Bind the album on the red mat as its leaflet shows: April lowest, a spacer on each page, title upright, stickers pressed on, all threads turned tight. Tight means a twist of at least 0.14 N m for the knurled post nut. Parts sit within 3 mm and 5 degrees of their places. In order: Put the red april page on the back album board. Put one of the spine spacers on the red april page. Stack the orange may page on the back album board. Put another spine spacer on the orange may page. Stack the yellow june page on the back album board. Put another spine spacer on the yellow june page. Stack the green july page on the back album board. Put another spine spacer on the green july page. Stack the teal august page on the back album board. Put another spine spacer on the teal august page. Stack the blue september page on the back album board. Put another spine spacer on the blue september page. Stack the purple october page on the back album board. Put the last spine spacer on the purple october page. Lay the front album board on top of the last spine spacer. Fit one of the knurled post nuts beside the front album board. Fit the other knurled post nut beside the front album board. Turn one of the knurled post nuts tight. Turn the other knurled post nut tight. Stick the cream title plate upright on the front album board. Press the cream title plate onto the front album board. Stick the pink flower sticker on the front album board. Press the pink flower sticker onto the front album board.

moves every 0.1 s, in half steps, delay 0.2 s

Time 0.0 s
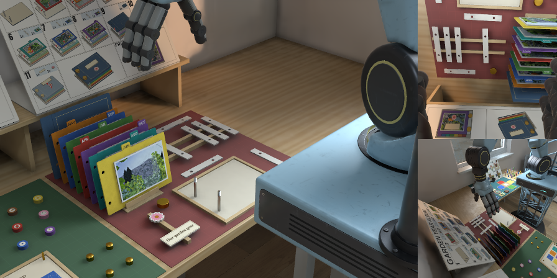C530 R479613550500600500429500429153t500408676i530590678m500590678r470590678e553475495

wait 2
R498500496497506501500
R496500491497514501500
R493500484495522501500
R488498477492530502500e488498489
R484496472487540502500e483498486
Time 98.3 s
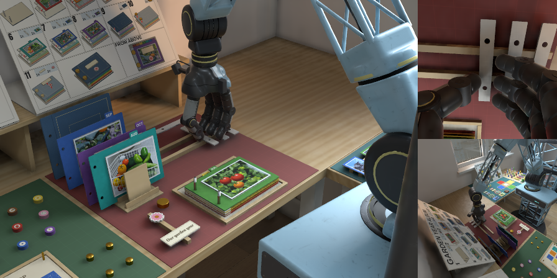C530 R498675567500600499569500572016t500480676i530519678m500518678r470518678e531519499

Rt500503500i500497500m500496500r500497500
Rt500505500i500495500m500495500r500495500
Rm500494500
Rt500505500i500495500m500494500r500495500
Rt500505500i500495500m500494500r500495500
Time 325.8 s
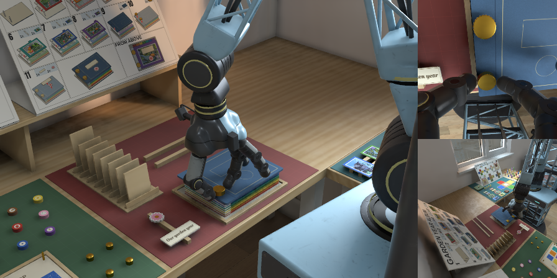C530 R506667496509599508576488564028t500472675i530596676m500524676r470599675e550499459

R500482500t500499500i500522486r500519487
R500466500m500502501r500518487
R500472500t500499501i500512491r500513490
Ri500508493m500501501
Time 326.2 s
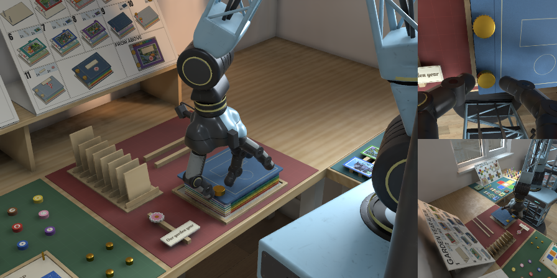C530 R506664496509599508576488564032t500471675i530615664m500526677r470616664e553498457

R499500502i500506495r500504497
hold
Ri500505496
Rt500497501m500503501
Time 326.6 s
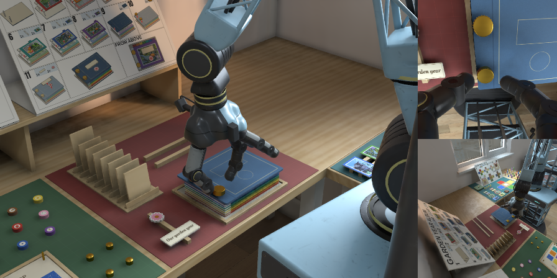C530 R506662496509599508575488564034t500470676i530621660m500527678r470625657e555498457

Rt500482505m500518504r500501499
Rt500459506i500501499m500541505
Rt500444500m500552500
Rt500452495i500499501m500546495r500502498
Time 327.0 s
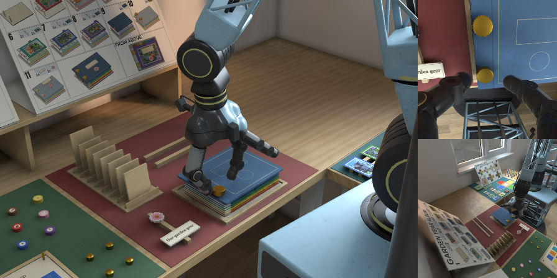C530 R506662496509599508575488564052t500462679i530625656m500537681r470623658e555498457

hold
Rt500486495
hold
hold
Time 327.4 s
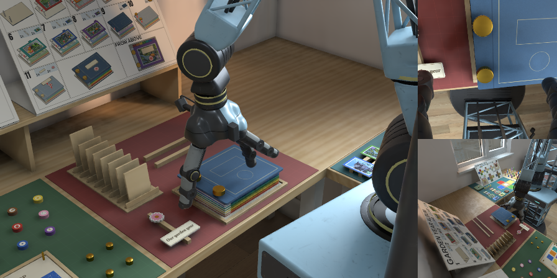C530 R506662496509599508575488564153t500410677i530625657m500589678r470623659e555498457

R494486493498486499500t500502499m500496500r500502498
R489468486497470501500t500506500m500493500
R483450479496454500500t500509500m500490500
R477442477496444500500t500510500m500490500
